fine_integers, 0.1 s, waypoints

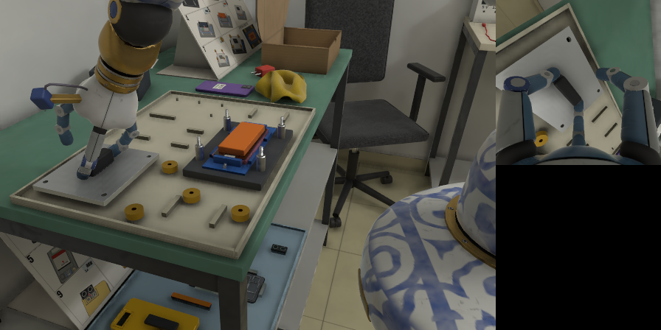R 626 -173 908, 51 -13 -85, 19 -95 26, 64, tips 0 -40 146, 33 19 146, -35 21 147. Base. Camera 326 355 1208, 8 -86 -51, -100 -9 -1
62608,-17339,90757,28131,3738,7422,6363,0,-4044,14644,3340,1919,14626,-3474,2081,14678,0,0,0

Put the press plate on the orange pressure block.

62640,-17393,90601,27999,3797,7297,6095,0,-4091,14624,2893,1632,14672,-3559,2034,14718,-33,-18,-1
